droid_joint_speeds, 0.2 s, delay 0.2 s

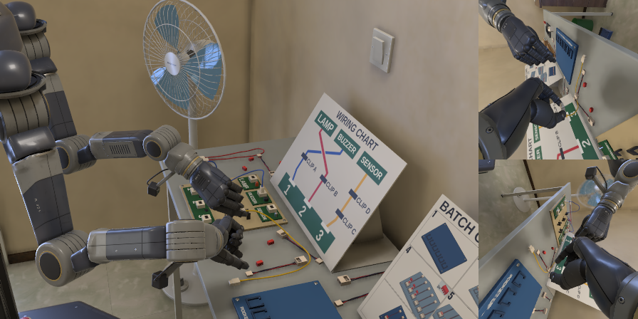R joints 66 34 -22 80 70 -102 -131, 475 -419 101, 70 0 -71, -1 100 0, 11, tips 15 29 124, 15 65 125, 6 44 75, -10 40 66, -21 39 60. L joints -61 42 16 66 -13 -45 -63, 522 -271 118, 79 -1 -61, 1 100 0, 3, tips 15 -33 124, 16 -59 126, 6 -45 64, -10 -42 57, -22 -41 52. Torso joints 532. Base. Camera 210 -1248 814, 26 84 -48, 96 -30 1

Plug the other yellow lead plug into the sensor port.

[-0.05, -0.24, -0.05, -0.07, -0.13, 0.21, -0.22, 0.89, 0.000, 0.000, 0.000, 0.000, 0.000, 0.000, 0.000, 0.000, 0.000, 0.000, 0.000, 0.000, 0.000, 0.000, 0.000, 0.02, -0.01, 0.00, 0.00, 0.03, 0.01, -0.03, 1.00, 0.000, 0.000, 0.000, 0.000, 0.000, 0.000, 0.000, 0.000, 0.000, 0.000, 0.000, 0.000, 0.000, 0.000, 0.000, 0.000, 0.000, 0.000, 0.00]
